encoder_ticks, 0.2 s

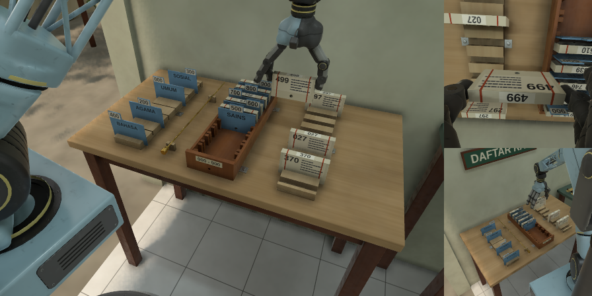R joints 30 39 20 88 -15 55 -103, 772 -204 194, 1 0 -100, -14 99 0, 119, tips 0 -73 176, 30 98 175, 0 68 179, -30 98 175. Torso joints 496. Base. Camera -18 -456 613, 65 41 -64, 52 -85 -2
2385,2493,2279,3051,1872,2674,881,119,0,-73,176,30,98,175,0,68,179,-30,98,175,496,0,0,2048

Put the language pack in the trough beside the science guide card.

2375,2432,2291,3133,1886,2657,910,104,0,-65,178,30,98,176,0,54,180,-30,97,175,496,0,0,2048
